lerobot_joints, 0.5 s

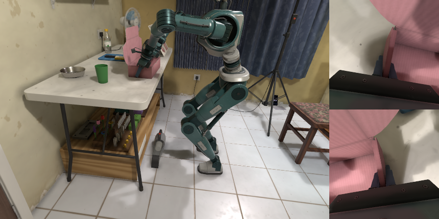R joints 99 35 -121 108 58 -58 90, 510 -147 765, 46 -1 -89, -4 -100 0, 10. L joints 101 32 -125 104 64 -53 83, 520 138 761, 43 -2 -90, -4 -100 0, 9. Torso joints 281. Base. Camera 202 1324 1153, 10 -88 -47, -99 -13 4
{"right_j1.pos": 98.8, "right_j2.pos": 34.6, "right_j3.pos": -121.5, "right_j4.pos": 108.1, "right_j5.pos": 57.6, "right_j6.pos": -58.4, "right_j7.pos": 89.6, "right_grip.pos": 9, "left_j1.pos": 101.2, "left_j2.pos": 31.6, "left_j3.pos": -124.9, "left_j4.pos": 104.1, "left_j5.pos": 63.6, "left_j6.pos": -52.7, "left_j7.pos": 82.9, "left_grip.pos": 8, "t1.pos": 280.7, "forward.pos": 0.0, "left.pos": 0.0, "turn_left.pos": 0.0}

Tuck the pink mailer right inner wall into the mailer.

{"right_j1.pos": 96.4, "right_j2.pos": 34.4, "right_j3.pos": -122.3, "right_j4.pos": 106.8, "right_j5.pos": 55.4, "right_j6.pos": -56.5, "right_j7.pos": 90.0, "right_grip.pos": 7, "left_j1.pos": 100.3, "left_j2.pos": 31.9, "left_j3.pos": -125.4, "left_j4.pos": 103.9, "left_j5.pos": 61.4, "left_j6.pos": -51.6, "left_j7.pos": 83.7, "left_grip.pos": 0, "t1.pos": 279.0, "forward.pos": -0.1, "left.pos": 0.0, "turn_left.pos": 0.0}
